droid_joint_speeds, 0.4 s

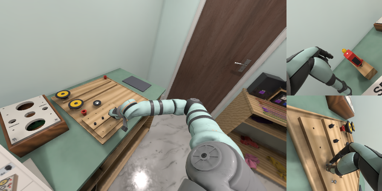R joints 47 71 -46 123 56 -75 52, 519 -258 34, 18 -29 -94, 86 50 0, 0, tips 13 29 105, 13 48 105, 5 37 60. L joints 57 127 -36 114 113 -59 53, 480 452 317, 13 3 -99, -97 -20 -14, 61, tips 13 11 103, 13 -89 104, 5 -37 63. Torso joints 163. Base. Head -43 29. Camera 183 -62 528, 51 -60 -62, -66 -73 16

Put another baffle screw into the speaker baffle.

[0.11, 0.09, -0.02, 0.06, 0.12, -0.04, 0.04, 1.00, 0.000, 0.000, 0.000, 0.000, 0.000, 0.000, 0.000, 0.000, 0.000, 0.00, 0.00, 0.00, 0.00, 0.01, 0.00, 0.00, 0.24, 0.000, 0.000, 0.000, 0.000, 0.000, 0.000, 0.000, 0.000, 0.000, -0.002, 0.000, 0.000, 0.000, 0.00, 0.00]
